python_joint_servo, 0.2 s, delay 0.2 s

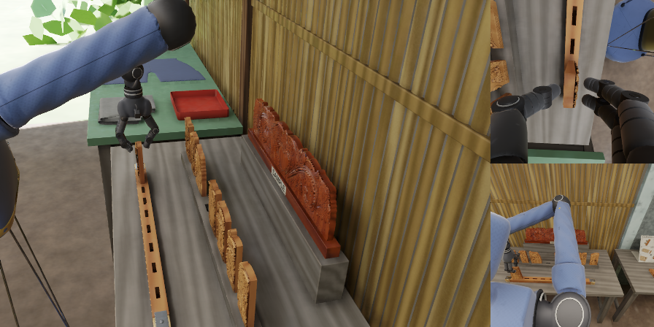R joints 114 1 -104 113 -68 17 26, 547 200 182, 0 0 -100, -100 8 0, 35, tips 0 -30 176, 15 28 178, -15 27 178. Torso joints 657. Base. Camera 384 -1250 898, 32 82 -48, 94 -35 4
arm.servo_j([1.983, 0.015, -1.818, 1.964, -1.193, 0.288, 0.461])
arm.gripper.move(0.035)
arm.move_thumb(0.000, -0.030, 0.176)
arm.move_index(0.015, 0.028, 0.178)
arm.move_middle(-0.015, 0.027, 0.178)
torso.move(0.657)
base.move(0.000, 0.000, 0.000)

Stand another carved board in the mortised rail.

arm.servo_j([2.057, 0.146, -1.792, 2.044, -1.219, 0.362, 0.417])
arm.gripper.move(0.037)
arm.move_index(0.015, 0.030, 0.178)
arm.move_middle(-0.015, 0.029, 0.178)
